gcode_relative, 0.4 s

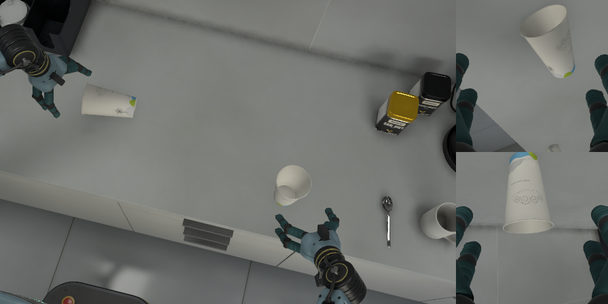R 428 -540 172, 63 31 -71, -38 92 6, 102, tips 19 -59 131, 19 59 131, -19 59 131, -19 -59 131. L 606 88 190, 13 -17 -98, 92 -35 19, 109, tips 19 62 131, 19 -63 131, -19 -63 131, -19 62 131. Camera 135 -344 1283, 35 1 -94, 23 -97 7

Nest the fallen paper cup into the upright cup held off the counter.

T1 G91 G1 X5.3 Y-7.9 Z-43.9 A2.2 B-10.2 C4.3 S102.8
T2 G91 G1 X16.5 Y13.6 Z-45.3 A-3.1 B0.3 C15.5 S108.9
